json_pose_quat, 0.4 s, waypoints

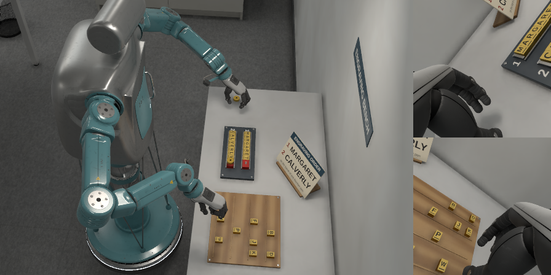R 407 -371 976, 0 0 -100, 97 -24 0, 21, tips 15 22 124, 15 72 126, 6 43 74. L 459 245 858, 0 0 -100, -96 28 -1, 36, tips 16 -21 124, 24 -72 125, 6 -72 125. Base. Camera 458 -1265 2446, -5 64 -77, 100 8 0
{"right": {"position": [0.407, -0.371, 0.976], "rotation": [0.000, -0.789, -0.615, 0.001], "gripper": 0.021, "thumb": [0.015, 0.022, 0.124], "index": [0.015, 0.072, 0.126], "middle": [0.006, 0.043, 0.074]}, "left": {"position": [0.459, 0.245, 0.858], "rotation": [0.000, -0.601, 0.799, -0.003], "gripper": 0.036, "thumb": [0.016, -0.021, 0.124], "index": [0.024, -0.072, 0.125], "middle": [0.006, -0.072, 0.125]}, "base": [0.000, 0.000, 0.000]}

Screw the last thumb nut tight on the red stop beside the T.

{"right": {"index": [0.015, 0.071, 0.125]}, "left": {"position": [0.460, 0.315, 0.839], "rotation": [0.004, -0.703, 0.711, -0.002]}}
